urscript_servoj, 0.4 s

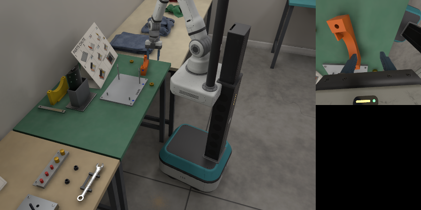R joints 11 25 134 25 31 35, 406 -21 94, -9 24 -97, -94 -35 0, 60. Torso joints 577. Base. Camera -450 1422 1134, 37 -65 -66, -87 -49 0
servoj([0.1998, 0.4445, 2.3335, 0.4346, 0.5417, 0.6185])
rq_move(115)
set_torso([0.577])
set_base([0.000, 0.000, 0.0000])

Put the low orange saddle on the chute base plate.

servoj([0.1699, 0.4377, 2.3167, 0.3926, 0.5379, 0.6790])
